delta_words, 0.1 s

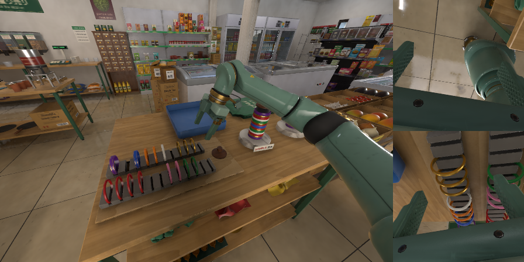R 23 275 426, -38 92 -2, 39 14 -91, 87. L -456 190 64, 0 100 -1, 94 0 34, 110. Base. Head -20 34. Camera 420, 0 56 83, 100 0 0

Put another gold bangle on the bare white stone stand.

R left 28 down 22 away 11 tipnear 2 cw 2 tipleft 3 L right 0 tipaway 0 B500500500
